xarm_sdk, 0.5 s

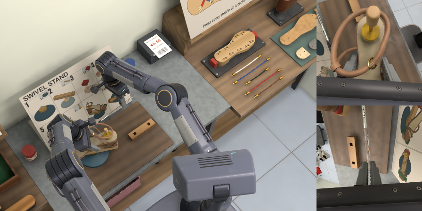R 606 -178 927, -37 -4 -93, 93 7 -37, 4. L 528 11 927, -21 -46 -86, -90 43 0, 50. Base. Camera -161 325 2590, 35 -32 -88, -62 -78 4
right.set_servo_cartesian([605.9, -178.5, 927.4, -158.4, 0.6, 94.3])
right.set_gripper_position(33)
left.set_servo_cartesian([527.6, 10.8, 926.7, -179.9, -30.3, -115.3])
left.set_gripper_position(390)
base.move(0.0, 0.0, 0.0)

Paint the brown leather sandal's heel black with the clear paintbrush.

right.set_servo_cartesian([574.8, -169.1, 940.3, -172.0, 0.2, 95.1])
right.set_gripper_position(0)
left.set_servo_cartesian([527.3, 10.3, 925.9, -180.1, -30.2, -115.2])
left.set_gripper_position(251)
base.move(0.1, -0.1, 0.0)
